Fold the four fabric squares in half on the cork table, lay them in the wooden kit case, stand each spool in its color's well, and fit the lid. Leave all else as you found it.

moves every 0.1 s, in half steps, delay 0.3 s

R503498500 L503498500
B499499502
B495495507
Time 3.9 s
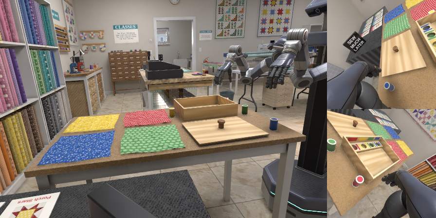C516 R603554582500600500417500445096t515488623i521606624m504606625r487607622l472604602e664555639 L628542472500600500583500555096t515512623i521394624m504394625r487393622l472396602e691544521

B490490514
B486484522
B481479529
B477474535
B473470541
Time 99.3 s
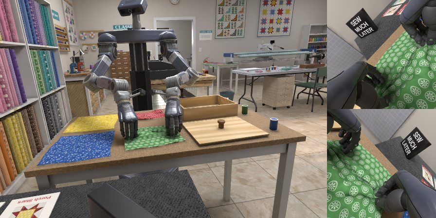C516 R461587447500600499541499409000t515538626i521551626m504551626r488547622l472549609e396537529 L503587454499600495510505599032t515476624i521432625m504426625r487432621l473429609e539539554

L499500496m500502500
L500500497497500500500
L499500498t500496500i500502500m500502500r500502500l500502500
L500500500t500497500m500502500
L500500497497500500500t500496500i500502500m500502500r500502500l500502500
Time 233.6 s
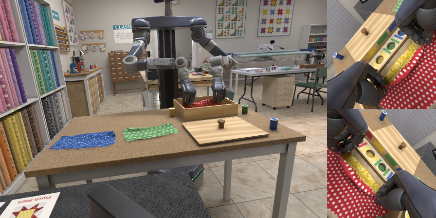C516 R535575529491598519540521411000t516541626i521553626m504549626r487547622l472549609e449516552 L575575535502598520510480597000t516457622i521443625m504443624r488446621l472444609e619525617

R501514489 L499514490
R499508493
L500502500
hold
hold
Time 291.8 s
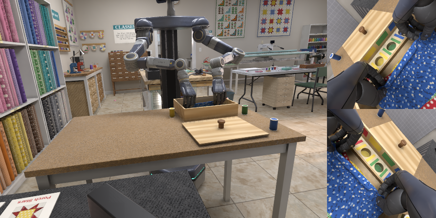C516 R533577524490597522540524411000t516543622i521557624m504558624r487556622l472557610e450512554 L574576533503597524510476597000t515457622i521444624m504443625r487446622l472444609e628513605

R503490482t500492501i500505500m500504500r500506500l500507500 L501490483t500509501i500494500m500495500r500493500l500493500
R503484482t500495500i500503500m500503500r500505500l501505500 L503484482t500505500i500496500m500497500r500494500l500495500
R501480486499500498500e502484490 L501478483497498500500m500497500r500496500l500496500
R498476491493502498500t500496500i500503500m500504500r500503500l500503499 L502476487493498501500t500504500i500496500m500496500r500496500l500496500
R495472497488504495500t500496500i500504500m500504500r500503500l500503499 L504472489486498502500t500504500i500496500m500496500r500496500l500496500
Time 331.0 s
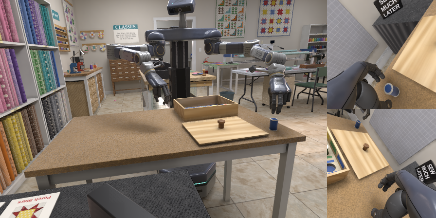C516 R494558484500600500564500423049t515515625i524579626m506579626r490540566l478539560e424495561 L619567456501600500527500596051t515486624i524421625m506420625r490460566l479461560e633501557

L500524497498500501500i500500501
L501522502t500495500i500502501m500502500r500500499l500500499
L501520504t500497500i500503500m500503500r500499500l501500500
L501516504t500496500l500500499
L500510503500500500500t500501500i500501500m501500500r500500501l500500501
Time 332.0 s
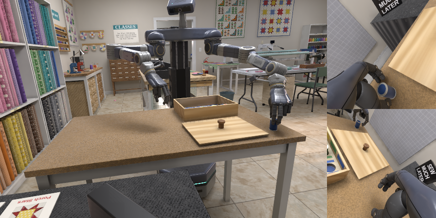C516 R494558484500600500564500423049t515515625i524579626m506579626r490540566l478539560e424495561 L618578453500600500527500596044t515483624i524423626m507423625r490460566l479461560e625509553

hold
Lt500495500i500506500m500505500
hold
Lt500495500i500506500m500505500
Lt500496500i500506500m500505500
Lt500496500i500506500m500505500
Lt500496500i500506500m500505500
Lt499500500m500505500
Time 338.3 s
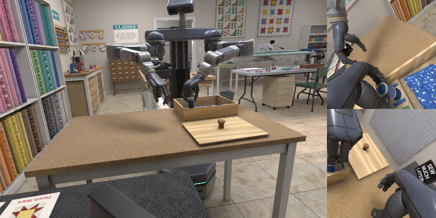C516 R494558484500600500564500423049t515515625i524579626m506579626r490540566l478539560e424495561 L533564505500600500598500519026t515475624i524435626m506433625r490458556l478458551e623500550

hold
hold
L503498503
hold
hold
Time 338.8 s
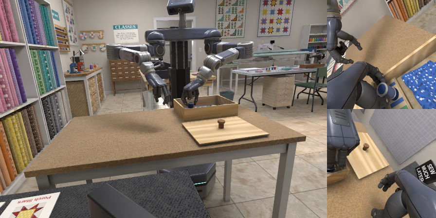C516 R494558484500600500564500423049t515515625i524579626m506579626r490540566l478539560e424495561 L533568505499600500599500516026t515475624i524435626m506433625r490458556l478458551e621503550

hold
L503498500
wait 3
L501502504
L501506504
L503510503
L503512503
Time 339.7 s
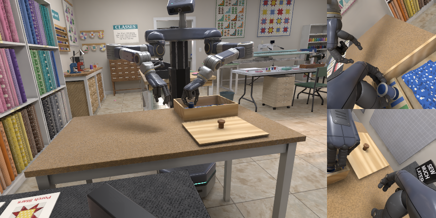C516 R494558484500600500564500423049t515515625i524579626m506579626r490540566l478539560e424495561 L533568505499600500599500516026t515475624i524435626m506433625r490458556l478458551e622503550

L501514502
L501514502
L500512503
L501508504
hold
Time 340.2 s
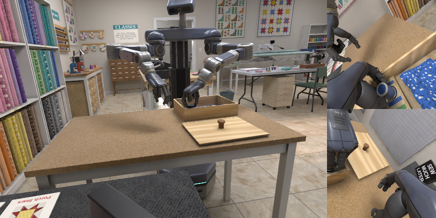C516 R494558484500600500564500423049t515515625i524579626m506579626r490540566l478539560e424495561 L533572505499600500599500516026t515475624i524435626m506433625r490458556l478458551e621505550

hold
L501498502
hold
Lt501493499i500504499m500503499r500499500
Lt500498500i500501500m500501500
L503498503t500501500i500499500m500499500r500501500
Lt500502500i500498500m500498500r500501500
hold
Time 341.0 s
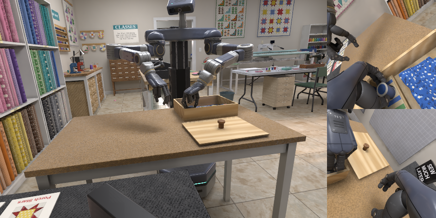C516 R494558484500600500564500423049t515515625i524579626m506579626r490540566l478539560e424495561 L533573505499600500599500516026t515476624i524435626m506433625r490458556l478458551e621506551

hold
Lt500502500i500497500m500497500
L503500503t500501500
L505500503m500497500
Lm500497500
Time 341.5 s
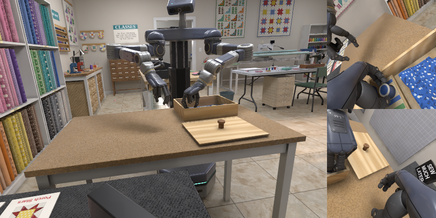C516 R494558484500600500564500423049t515515625i524579626m506579626r490540566l478539560e424495561 L534573505499600500599500516031t515478624i524433626m506432625r490458556l478458551e621506551

hold
Li500499500m500499500
hold
L500496503
L501490502
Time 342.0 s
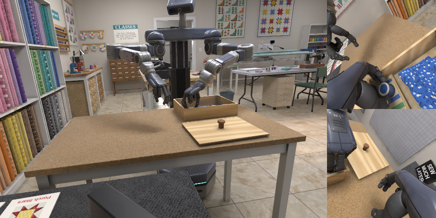C516 R494558484500600500564500423049t515515625i524579626m506579626r490540566l478539560e424495561 L534574505499600500599500516035t515479624i524430626m506428625r490458556l478458551e622506551

L501482502499498498500e502480499
L503476503499494498500i500498500r500500503l500501503
L501472502500494500500r500501504
L503474500500494500500r500503504l501502506
L503474500500494500500r500501506l500501504
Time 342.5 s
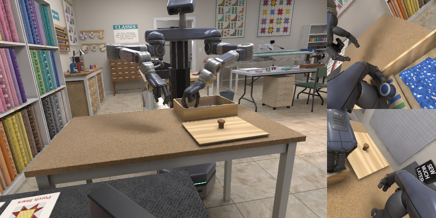C516 R494558484500600500564500423049t515515625i524579626m506579626r490540566l478539560e424495561 L534572505500600500599500517035t515479624i524429626m506428625r490458556l478458551e622504551

L504476499500492500500l500500502
L504480499500492500500t500501500m500499501l500500502
L506488498498488501500r500500502
L509494492498480501500t500502500i500498500m500498500
L516496479500474500500r500500501l501500501e503480500
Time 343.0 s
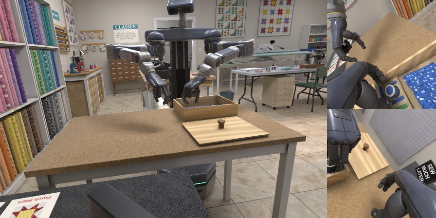C516 R494558484500600500564500423049t515515625i524579626m506579626r490540566l478539560e424495561 L534565504500600500597500523036t515479624i524427626m506428625r490460564l478460557e623499551

L523498465500472500500t500502500i500498500m500498500l501500501e500482500
L533500449500470500500e496488498
L540502440500468500500t500502500i500498500m500498500l500500501e495496497
L544500431500468500500e490498495
L547500426500468500500t500502500i500498500m500498500e486500493
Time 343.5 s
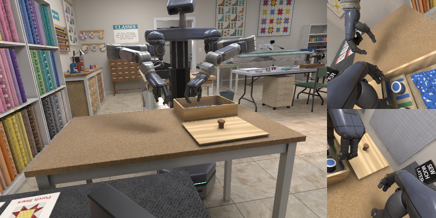C516 R494558484500600500564500423049t515515625i524579626m506579626r490540566l478539560e424495561 L537563500500600500592500539040t515481624i524425626m506426625r490460566l479461558e624494551

L548502423498468501500
L544500426498468501500t500502500i500498500m500498500
L541500434500470500500
L536502443499470498500t500502500m500498500e475502489
L531502456499472498500e478496492
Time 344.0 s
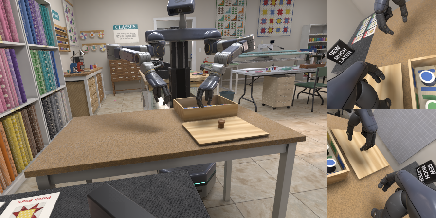C516 R494558484500600500564500423049t515515625i524579626m506579626r490540566l478539560e424495561 L549564479500600500574500567045t515483624i524423626m506423625r490460566l479461560e622494550

L523504468497476500500e479498491
L519508476498480501500e482504491
L514508480500482500500
L513512484500484500500
L510516487499488498500
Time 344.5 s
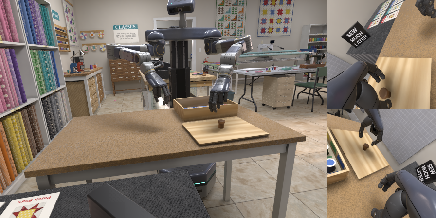C516 R494558484500600500564500423049t515515625i524579626m506579626r490540566l478539560e424495561 L558565465500600500554500584049t514485624i524422626m506421625r490460566l479461560e617495548

L509516489499488498500
L509516492500488500500
L506514495498490501500
L504512499498492501500
L503506500
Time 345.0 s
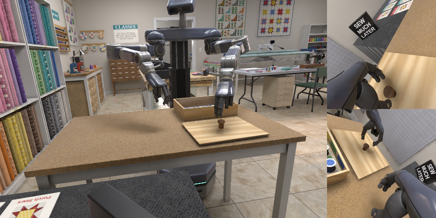C516 R494558484500600500564500423049t515515625i524579626m506579626r490540566l478539560e424495561 L561569459500600500541500591049t514485624i524421626m506421625r490460566l479461560e613496547

hold
hold
hold
hold
L503510503
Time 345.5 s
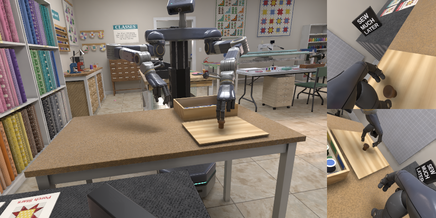C516 R494558484500600500564500423049t515515625i524579626m506579626r490540566l478539560e424495561 L562572458499600500536500593049t514485624i524421626m506421625r490460566l479461560e611497546

L503524503t501499500m500501500
L501532504
L501532504t500497500i500502500m500503500
L501528504t500495500i499503500
L501524504t500497500i500504500m500503500e487512498
L503518503t500497500e487506498
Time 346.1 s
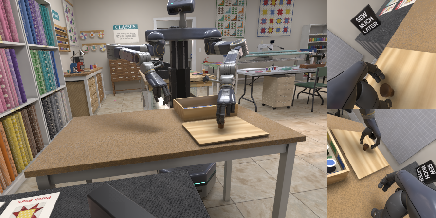C516 R494558484500600500564500423049t515515625i524579626m506579626r490540566l478539560e424495561 L562577458499600500536500593048t515485624i524422626m506421625r490460566l479461560e611500546

L503512503t500493499i500505499m500504499r500500498l500500498e490508498
Lt500499500i500501500m500501500r500500501l500501500e496512498
Lt500502500i500499500r500500501l500500501
L503496503500498500500r500500501
Lt500502500
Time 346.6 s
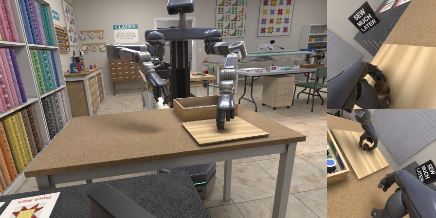C516 R494558484500600500564500423049t515515625i524579626m506579626r490540566l478539560e424495561 L562583458499600500536500593038t515479624i524426626m506426625r490460566l479461559e609503546

L500498503
hold
Lt500496500i500505500m500504500
Lt500495500i500506500m500505500
Li500506500m500505500
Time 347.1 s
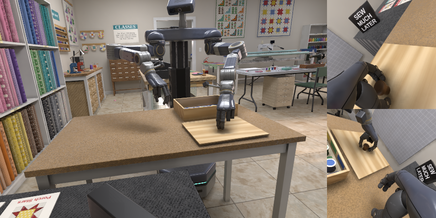C516 R494558484500600500564500423049t515515625i524579626m506579626r490540566l478539560e424495561 L562583458500600500535500594040t515481624i524426626m506426625r490460566l478461560e609503546

Lt500496500i500506500m500505500
Lt500497500i500506500m500505500
Lt500496500i500506500m500505500
Lt500496500i500506500m500505500
Lt500496500i500506500m500505500
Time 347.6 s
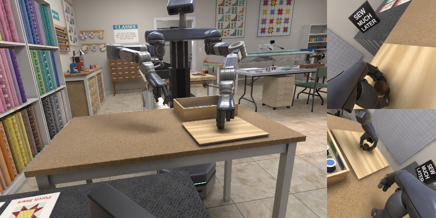C516 R494558484500600500564500423049t515515625i524579626m506579626r490540566l478539560e424495561 L562583458500600500535500594027t515475624i524434626m506433625r490460566l478461560e609504546

Lt500496500i499501500m500505500
Lt500495499i499504499m500502499l501500499
Lt501484495i498509496m500507496r500500497l501500498
Lt502475491i498514495m499511494l501500497
Lt502481494i498511496m499509496r500500497
Lr500500497l501500497
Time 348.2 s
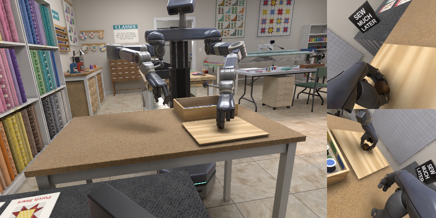C516 R494558484500600500564500423049t515515625i524579626m506579626r490540566l478539560e424495561 L562583458500600500535500594018t515472625i524439626m506438626r490460566l479461560e609504546

Lr500500497
Lr500500497l500500498
Lr500500497l500500498
hold
L501488504r500499497l500499498
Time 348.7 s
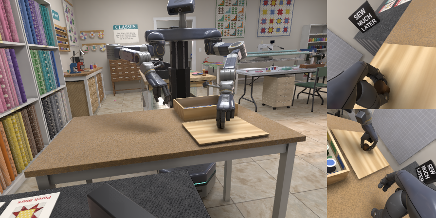C516 R494558484500600500564500423049t515515625i524579626m506579626r490540566l478539560e424495561 L562583458499600500535500594016t515470624i524440626m505439625r490460561l479461555e609504546

L501478504
L501468502t502481493i498512496l500499498
L501460504t502478492i497513495m500510495r499499499
L501450504t502475491i497515495m500511495l500499499
L501448504t502475490i497516494m500512494r499498499
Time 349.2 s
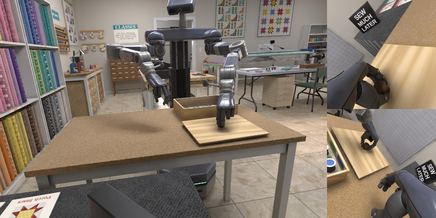C516 R494558484500600500564500423049t515515625i524579626m506579626r490540566l478539560e424495561 L562581458500600500535500594016t515470624i524440626m505439625r491459557l479460552e609502546

L501446504
L501446507
L499446511e507468502
L499446514e504462502
L500452516
